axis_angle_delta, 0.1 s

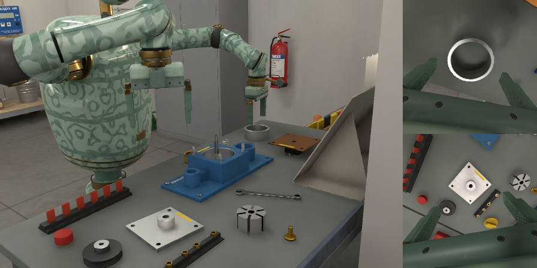R 421 -361 254, 0 0 -100, 88 47 0, 110. L 475 299 82, 0 0 -100, -16 -99 0, 110. Base. Camera 822 -1115 491, -36 88 -31, 93 36 -4

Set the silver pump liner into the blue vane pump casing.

right position: 0.0 0.0 0.0
left position: 0.1 -0.1 -0.8
base: 0.0 0.0 0.0
